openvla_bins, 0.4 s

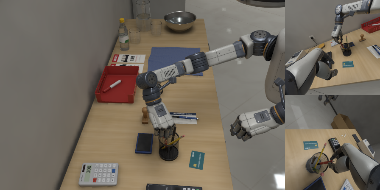R 83 150 1004, 2 76 65, 50 55 -67, 0, tips 16 36 124, 16 58 125, 7 44 67, -10 41 60, -22 40 55. L 324 127 896, -17 61 78, 98 3 18, 10, tips 15 -29 124, 15 -64 126, 6 -43 74, -10 -40 66, -22 -39 60. Camera 888, -5 -78 -63

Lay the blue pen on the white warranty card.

127 129 129 128 130 126 0 128 128 128 128 128 128 128 128 128 128 128 128 128 128 128 128 128 128 128 128 128 27 128 128 128 128 128 128 128 128 128 128 128 128 128 128 128
